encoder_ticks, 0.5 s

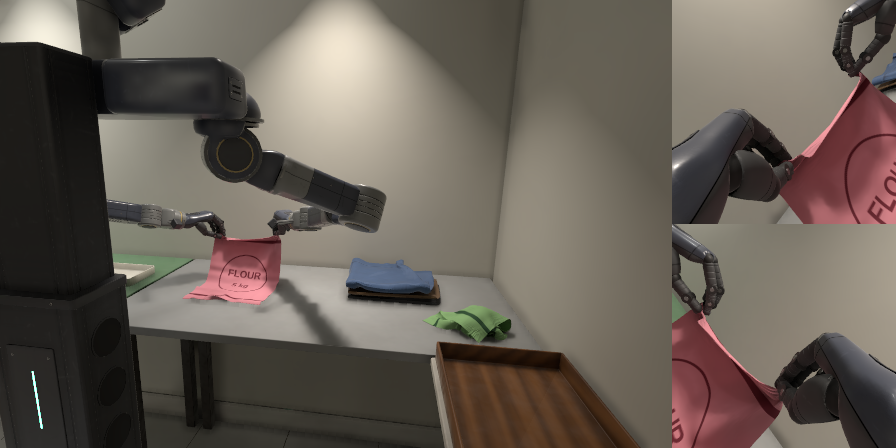R joints 58 66 -104 83 -17 9 82, 606 -134 954, 47 40 -79, 60 51 62, 0, tips 15 54 118, 18 59 125, 4 57 124, -13 53 121, -28 55 109. L joints 51 61 -103 84 -8 0 69, 604 76 938, 47 -40 -79, -60 51 -62, 0, tips 15 -48 121, 16 -61 126, 4 -57 125, -12 -52 122, -28 -54 109. Torso joints 620. Base. Camera -603 -515 1259, 97 14 -21, 15 -99 2
2706,2800,860,2995,1852,2146,2976,0,15,54,118,18,59,125,4,57,124,-13,53,121,-28,55,109,2628,2744,871,3001,1960,2046,2838,0,15,-48,121,16,-61,126,4,-57,125,-12,-52,122,-28,-54,109,620,0,0,2048

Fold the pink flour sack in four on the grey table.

2647,2804,890,2914,1865,2171,2980,0,20,71,107,20,38,117,5,49,120,-13,53,121,-28,55,109,2575,2759,897,2930,1976,2071,2848,0,20,-73,106,20,-38,116,4,-47,120,-12,-52,122,-28,-54,109,620,0,0,2048
